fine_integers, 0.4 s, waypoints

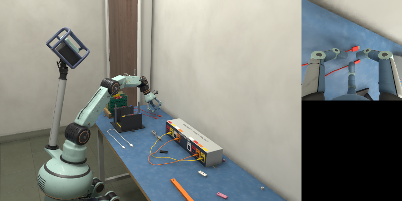R 672 25 847, 27 -44 -86, -49 -83 27, 24, tips 0 -20 133, 17 10 133, -17 10 132. Base. Camera -724 -1490 1669, 62 71 -34, 76 -65 2
67214,2484,84658,26355,-6221,5353,2373,0,-1965,13259,1717,989,13263,-1737,1017,13242,0,0,0

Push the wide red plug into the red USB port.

68365,448,80222,26444,-6256,5395,2330,0,-1970,13261,1674,968,13259,-1746,1017,13236,-1,-5,-2
